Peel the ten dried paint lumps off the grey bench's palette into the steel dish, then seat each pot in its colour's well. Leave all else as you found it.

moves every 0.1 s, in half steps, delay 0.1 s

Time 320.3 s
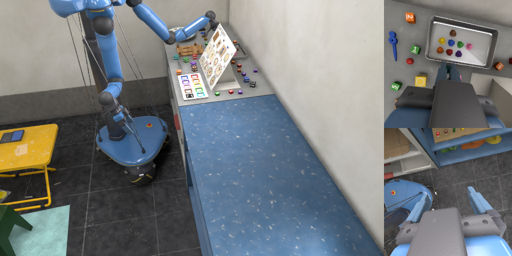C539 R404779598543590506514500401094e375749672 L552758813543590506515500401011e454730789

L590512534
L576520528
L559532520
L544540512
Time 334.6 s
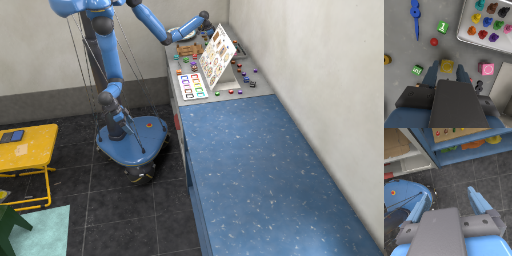C539 R404779598543590506514500401094e375749672 L531765828530595507522500402046e445735793

L496530500500504500500
L498528501
L500518500500500500460
L500510500500500500460
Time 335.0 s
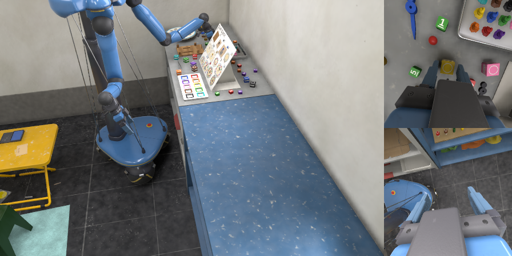C539 R404779598543590506514500401094e375749672 L531770828530595506520500402046e443736793

L500504500500500500460
hold
L500500500500500500466
hold
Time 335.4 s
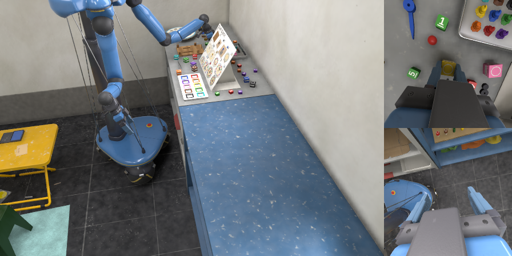C539 R404779598543590506514500401094e375749672 L531771828530595506520500402032e443736792

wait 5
L500480500
L496460497
L481446478
L461446457
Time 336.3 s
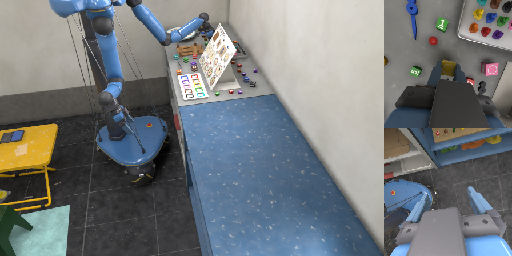C539 R404779598543590506514500401094e375749672 L531767828530595506520500402032e444736793

L444462440
L433480430
L430488425500502500500
L434488423499502498500
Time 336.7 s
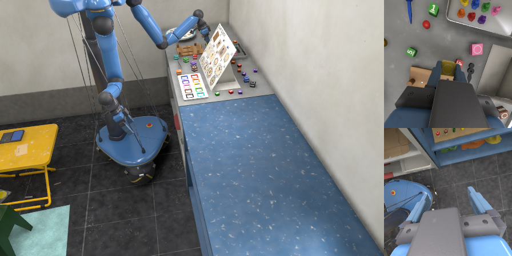C539 R404779598543590506514500401094e375749672 L519758815531595507520500402032e436741787

L439490421500502496500
L444492416500502496500
L450494411500500496500
L456496406498500496500
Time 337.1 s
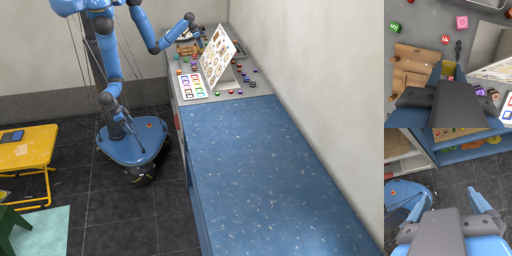C539 R404779598543590506514500401094e375749672 L506756797534594507519500402032e422746779

L466498403498502496500
L474500401496502497500
L482502400
L490504398497500499500
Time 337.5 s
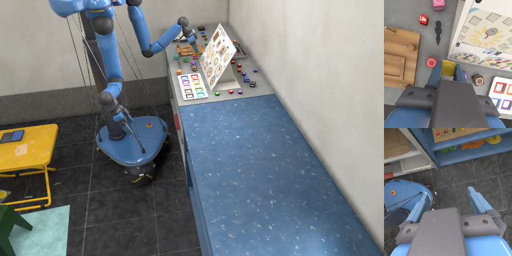C539 R404779598543590506514500401094e375749672 L498755776536593506518499402032e413748774

L496504395497502499500
L500506395496502500500
L504506398496502502500
L505506397
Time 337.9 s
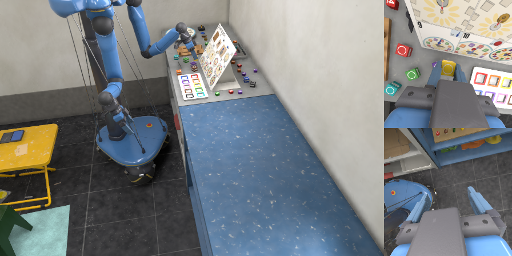C539 R404779598543590506514500401094e375749672 L497756753537593504518498402032e413748770

L505506395499502503500
L503506396
L502506399497500504500
L502506399498500505500
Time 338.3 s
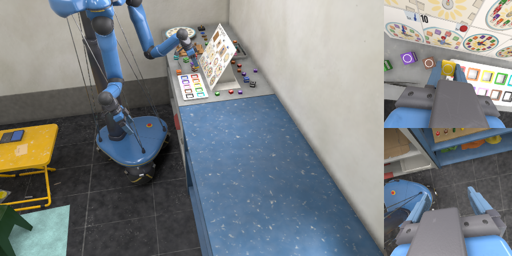C539 R404779598543590506514500401094e375749672 L498758730535594504517498401032e420746763

L501506397500502504500
L502508399502502504500
L503510401502502504500
L503514410502502504500
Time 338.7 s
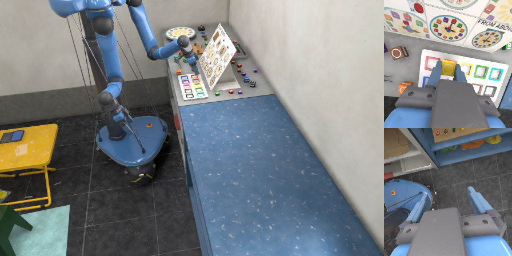C539 R404779598543590506514500401094e375749672 L498760707532595505517499401032e427742751

L501526439
L499534471
L500522491
hold
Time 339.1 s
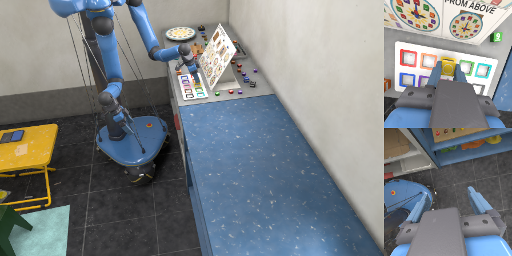C539 R404780598543590506514500401094e375749672 L499765693530595506516501401032e430739744

L501500502
hold
hold
L499504503
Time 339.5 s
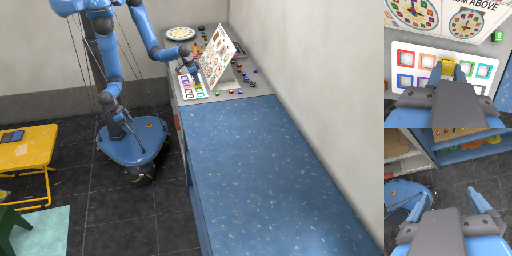C539 R404779598543590506514500401094e375749672 L499766693530595505516500401032e430739744

L499508503
L500512500
L500512500
L500512500
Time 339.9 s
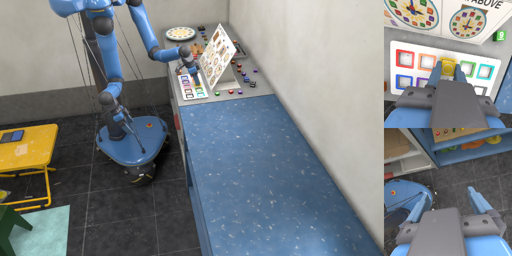C539 R404779598543590506514500401094e375749672 L499768693530595505516500401032e429739744

L500510500
L498506501
hold
hold
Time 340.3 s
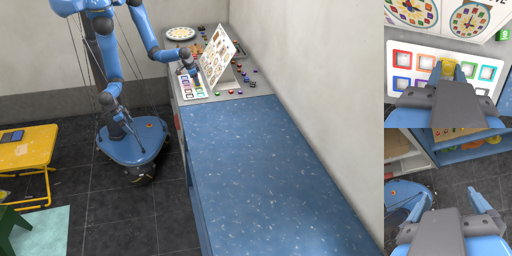C539 R404779598543590506514500401094e375749672 L499770693531595505516500401032e429740745

hold
L500500500500500500510
L500500500500500500509
hold
hold
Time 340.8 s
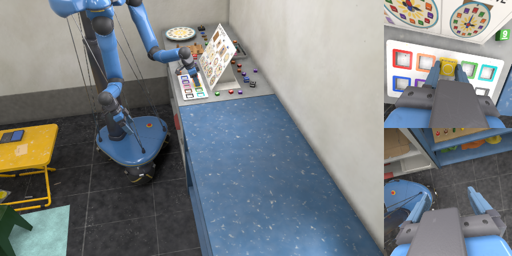C539 R404779598543590506514500401094e375749672 L498770693531595505516500401042e429740745

L501488502500502500500
L500466504500504500500
L501456524499508498505
L504462558499518498500
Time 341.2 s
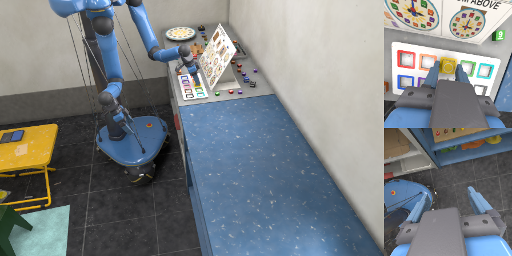C539 R404779598543590506514500401094e375749672 L499765694531595504513500401041e429739745

L505472587499524498500
L504476596499526498500
L505480598499526498500
L504482596499526498500
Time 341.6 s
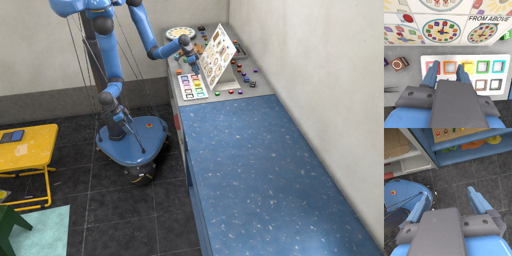C539 R404779599543590506514500401094e375749672 L499759713533594497495498400046e426743754

L506482595499526494500
L509480596496524487500
L507478597497524484500
L506478595498526483500
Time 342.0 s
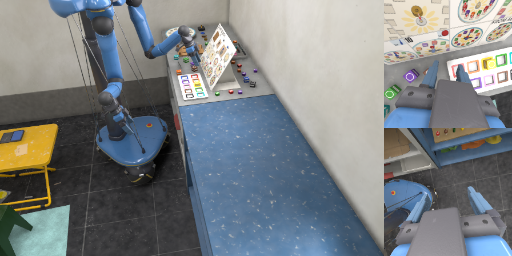C539 R404779598543590506514500401094e375749672 L501754734538592487475497403046e420746766

L507480597500526482500
L507480597503526483500
L507480597506526486500
L507482597507524488500
